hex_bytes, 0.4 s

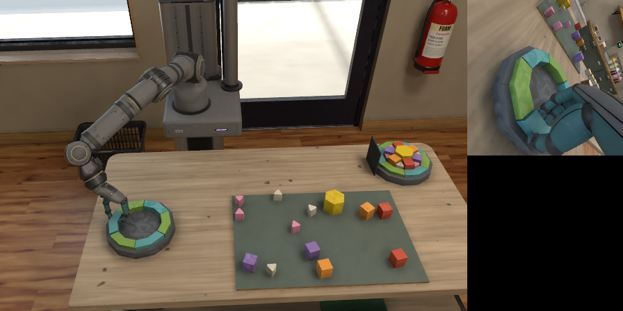R -350 932 805, -12 97 -23, 95 5 -30, 21, tips 13 22 104, 20 55 105, 5 55 105. Base. Camera 974, -1 66 76, 100 1 0

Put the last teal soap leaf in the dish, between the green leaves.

7FB80880E800800800ED68037E780980080080080580F80B800800800
